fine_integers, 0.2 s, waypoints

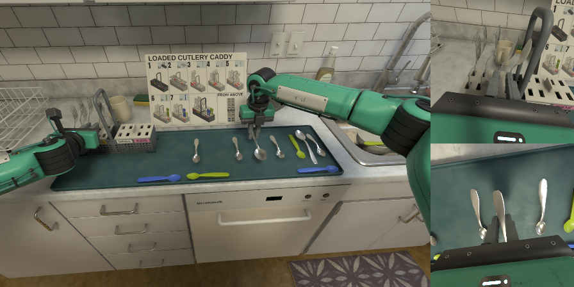R 709 -178 978, 1 0 -100, 6 -100 0, 13. L 706 379 1043, 96 6 -26, 3 -100 -9, 14. Base. Head -3 41. Camera 140 -4 1446, 75 -4 -66, -6 -100 0
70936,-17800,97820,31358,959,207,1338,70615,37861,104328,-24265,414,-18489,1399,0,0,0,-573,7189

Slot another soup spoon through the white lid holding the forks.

70089,-13240,101662,31250,2730,309,363,66289,36195,105903,-23646,1551,-18657,1399,-13,9,-1,-565,7187
